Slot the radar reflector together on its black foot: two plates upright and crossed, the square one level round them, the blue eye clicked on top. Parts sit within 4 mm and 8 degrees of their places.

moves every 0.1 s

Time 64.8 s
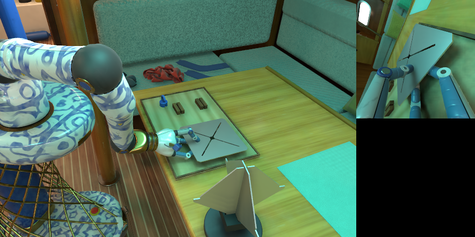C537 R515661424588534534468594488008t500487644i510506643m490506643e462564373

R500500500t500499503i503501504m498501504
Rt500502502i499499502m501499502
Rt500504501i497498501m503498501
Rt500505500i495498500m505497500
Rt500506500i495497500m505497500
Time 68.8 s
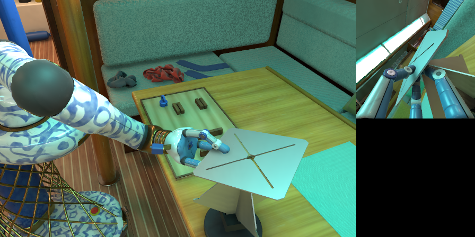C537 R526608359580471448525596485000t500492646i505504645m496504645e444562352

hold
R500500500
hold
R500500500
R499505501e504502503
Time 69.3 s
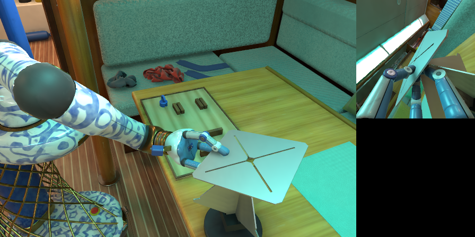C537 R526609359579472446525596486000t500492646i505504645m496504645e444563352

R498510502499501500500
R499511502
R499510501
R499507500
R499504500
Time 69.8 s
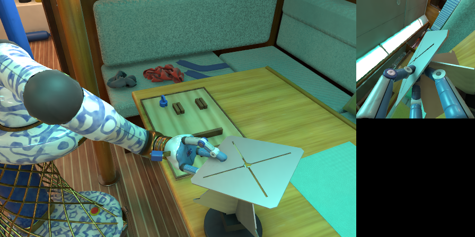C537 R525614359579471446524596485000t500492646i505504645m496504645e447567353

hold
R499502501
R498501502m534479463
R497501502
R498500501
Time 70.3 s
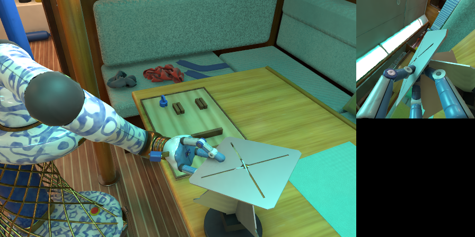C537 R524615360579472446524596485000t500492646i505504645m496505645e447568353

R498500501
R498500502
R498499502501500501500
R499496501504500505500
R500494499506500509500
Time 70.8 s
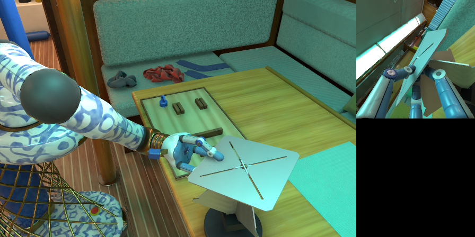C537 R523615360580478444519598489000t500492646i505504645m496505645e446566352

R501493498507499510500
R501493498507498510500
R501494500505501508500
R501497502503503505500
R501500502502501502500
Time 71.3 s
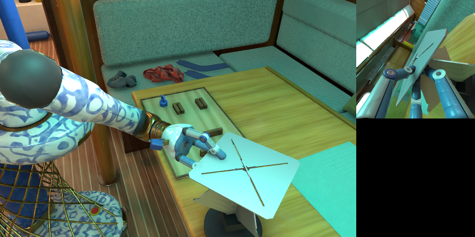C537 R524613360581495442505600498000t500492646i505504645m496505645e441557351

R499501499501498501500
R498503499
R500505500
hold
R500501500500501499500
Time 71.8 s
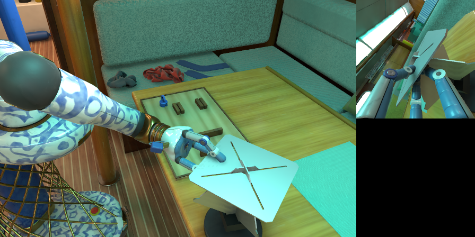C537 R524615360582496443504600499000t500492646i505504645m496505645e440557350

hold
R500499500
hold
hold
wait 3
R500508500
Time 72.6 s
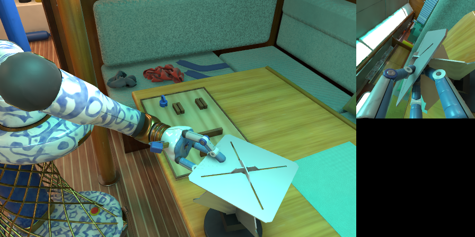C537 R524615360582496443504600499000t500492646i505504645m496505645e440558350

R500518500
R500525500500500499500
R499526499
R499524499500500499500
R500520500
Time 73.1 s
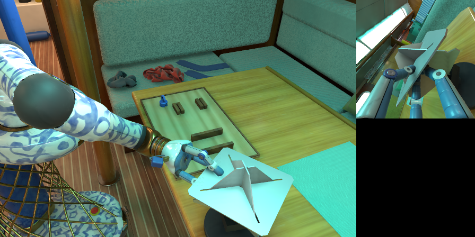C537 R524627360582495443505600500000t500492646i505504645m496505645e444569350

R500515500e506511504
R499511500
hold
R500501500
hold
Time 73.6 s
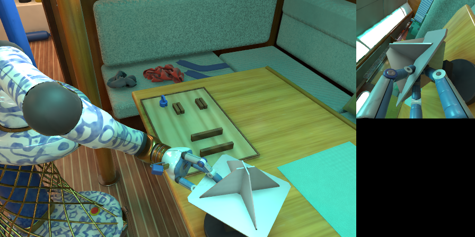C537 R524632360582495443506600500000t500492646i505504645m496505645e445572351

hold
R500499500t500525483i472482474m528482474
R500498500t500509495i489493493m511493493
Rt500499500i500500501m499500500
Rt500499500i501501500m499501500
Rt500499499i501501499m499501499
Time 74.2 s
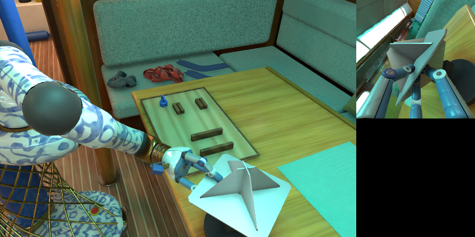C537 R524632360582495443506600500003t500490647i507506647m494506646e445572351

R498500501t500499499i501500499m499500499
R490501507t500495500i504502500m495502500
R480502515500499501500t500489500i510504500m489504500
R473501525500494504500i511504500m487504500
R474501534499488507500t500499501i504501501m496500501
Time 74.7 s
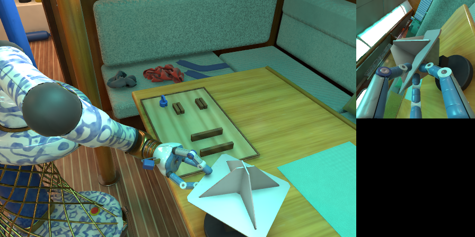C537 R517633366584497446503600500021t500481646i515509646m485510646e445572351

R489502544497480513500t500497501i504502501m496502501
R507504552496473517500t500493500i506503500m495503500e504461512
R515505557494469519500i506503500m494503500e505455519
R515505560492468518500e505456523
R510506564489467516500
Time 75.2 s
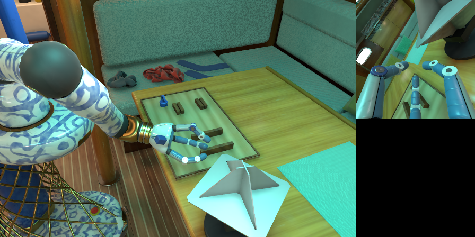C537 R519635395597521489478596486036t500474646i522513646m478513646e447554359

R505506565486467514500
R500505565483467512500
R495506565482467511500
R491507564481466511500e506470537
R487507563479464510500e505470541
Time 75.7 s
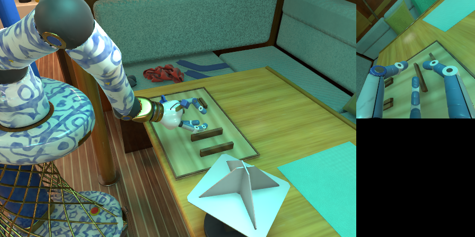C537 R518639431583545534480580444037t500473646i523513646m477513647e452539376

R483506562477463508500
R479506560475463506500
R477506556474463505500
R475505553473462505500
R473504548473463504500
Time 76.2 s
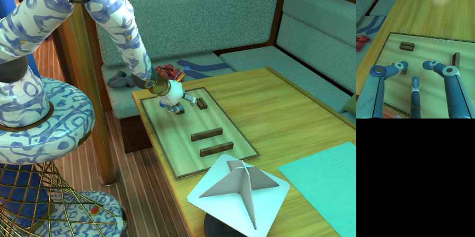C537 R506644463545573551524545414037t500473646i523513646m477513647e453527400

R473503545473463502500
R474500541472464501500
R475498536471466500500
R476495533472467499500e491497545
R479493529472469498500e493502539
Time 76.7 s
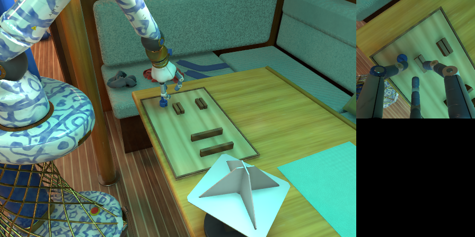C537 R491644484518595526576504435037t500473646i523513646m477513647e449522426

R482492526471470497500e493506542
R484491523470471497500e492510544
R488492515468475500500e496517544
R492496507468481502500
R496509502474487503500
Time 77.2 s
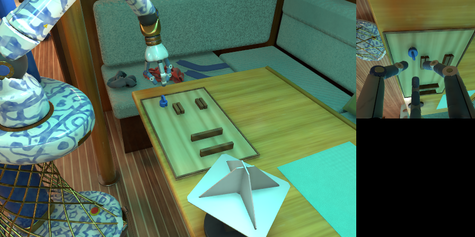C537 R484640492517596479597480486037t500473646i523513646m477513647e446528448

R499519500482492502500
R501516499491496501500
R500506499497499500500
hold
hold
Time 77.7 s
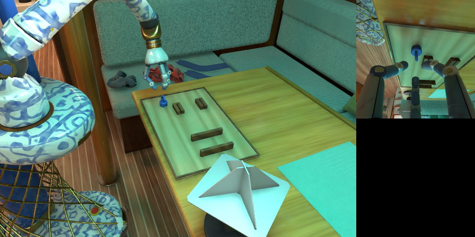C537 R484646492517592464598480496037t500473646i523513646m477513647e447537456

hold
hold
hold
R500501500
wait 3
R502508498500497500500t500501500i498499500m502499500
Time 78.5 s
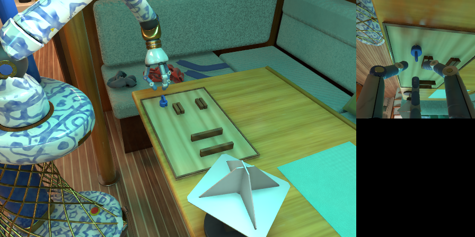C537 R484646492517592465598480497037t500473646i523513646m477513647e447537456

R504517496500495500500t500504499i494497498m506497498
R505519494500496500500t500504500i496498500m504498500
R504517494500497500500t500504500i497498500m503498500
R503515495t500503501
R502512496t500503499i496498498m504498498
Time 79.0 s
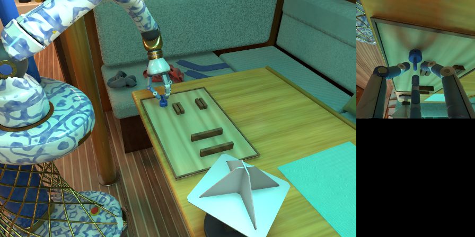C537 R486656489519592465598481503026t500479646i518510646m482510646e449541457

R501507497t500501500i500500501m501500500
Rt500503499i497498499m504498499
Rt500506498i492495497m508495497
Rt500501500i499499500m500499500
Rt500503499i496498498m503498498
